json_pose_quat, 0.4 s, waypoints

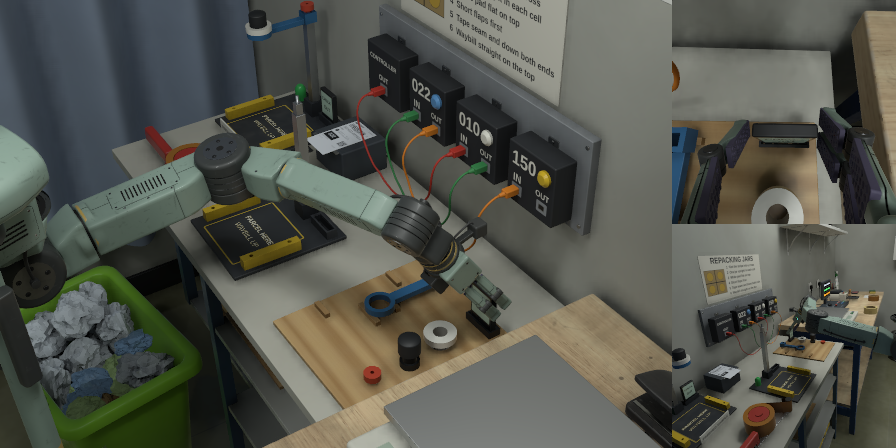R 714 -554 83, 54 -20 -82, -33 -94 1, 68. Camera -363 -1208 1165, 60 54 -60, 64 -77 -6
{"arm": {"position": [0.714, -0.554, 0.083], "rotation": [0.053, 0.940, -0.159, 0.298], "gripper": 0.068}}

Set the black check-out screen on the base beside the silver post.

{"arm": {"position": [0.713, -0.554, 0.077]}}
